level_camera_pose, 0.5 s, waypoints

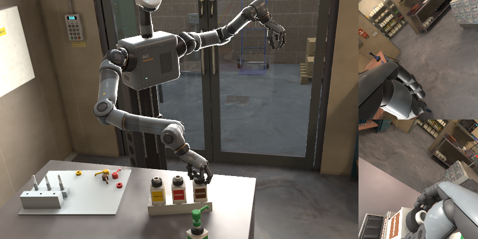R 21 885 1271, -1 100 0, 91 1 -42, 50, tips 17 13 123, 27 80 125, 6 80 124, -13 40 66. L 463 526 1892, 0 100 0, -87 0 49, 5, tips 17 -36 124, 24 -57 125, 6 -57 125, -13 -40 67. Base. Camera 1906, -3 43 90, 100 7 0
R505721568499600500591501458050t500500500i500500500m500500500r500500500 L616632723500600500413500549005t500500500i500500500m500500500r500500500 B500500500

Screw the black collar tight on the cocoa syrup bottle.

R505721567500600501594500533050i500501500 L616632723500600501413500549005
